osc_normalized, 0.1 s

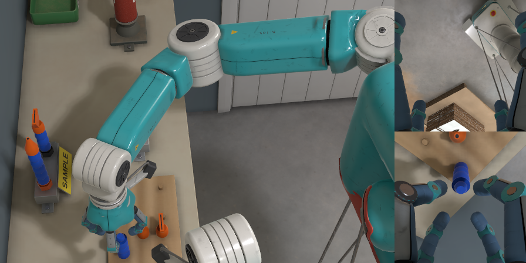R 530 -184 963, 0 -1 -100, 25 97 -1, 40, tips 0 -27 123, 27 0 123, 0 26 123, -26 0 123. L 415 61 1108, 0 0 -100, 0 -100 0, 126, tips 0 73 123, 73 0 123, 0 -73 123, -73 0 123. Base. Camera 517 348 1965, -14 -57 -81, -97 25 0

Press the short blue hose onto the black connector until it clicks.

[0.000, 0.000, 0.000, 0.000, 0.000, 0.000, 0.37, 0.000, 0.000, 0.000, 0.000, 0.000, 0.000, 0.000, 0.000, 0.000, 0.000, 0.000, 0.000, 0.000, 0.000, 0.000, 0.000, 0.000, 0.000, -1.00, 0.000, 0.000, 0.000, 0.000, 0.000, 0.000, 0.000, 0.000, 0.000, 0.000, 0.000, 0.000, 0.000, 0.000, 0.000]
